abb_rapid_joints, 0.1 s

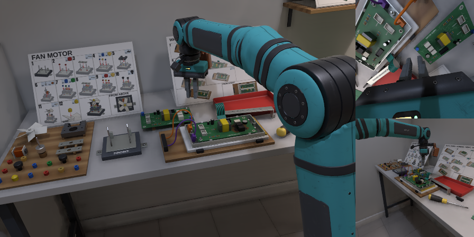R joints -24 13 82 0 85 43, 725 300 127, 1 0 -100, 31 95 0, 16. Camera -210 266 566, 86 9 -50, 5 -100 -8
MoveAbsJ [-24.4,12.6,81.7,-0.2,85.3,42.7], vmax, fine, tool0;
g_MoveTo 15.8;

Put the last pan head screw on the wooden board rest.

MoveAbsJ [-25.1,6.1,89.8,-0.1,83.6,21.0], vmax, fine, tool0;
